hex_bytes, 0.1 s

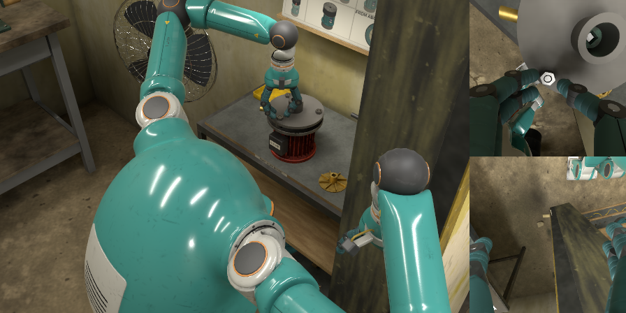R 218 724 508, 0 100 0, -53 0 85, 126, tips 0 -75 146, 12 74 147, -12 74 147. L 102 836 1125, -1 100 0, 100 1 -8, 20, tips 0 19 145, 12 -18 146, -12 -18 146. Base. Camera 1024, -2 66 75, 100 3 0

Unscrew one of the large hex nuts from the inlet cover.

8008008008008008000008008008008008008008008008007F37FF8037FB7F9AB6D70800800800800800800800800800800800800
